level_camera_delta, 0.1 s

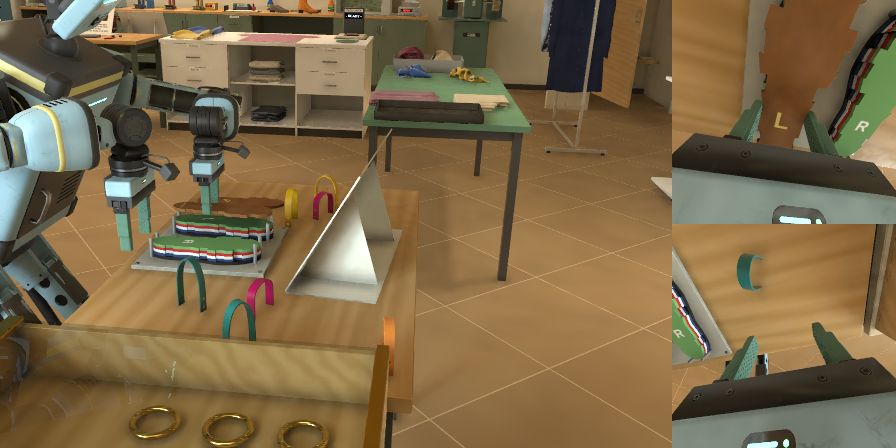R -363 472 1169, 0 100 0, -12 0 -99, 76. L -298 552 1573, 0 100 -1, -11 -1 -99, 58. Base. Camera 636, 1 35 93, 100 -2 0

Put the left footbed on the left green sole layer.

L500500501500500500486 B500500500
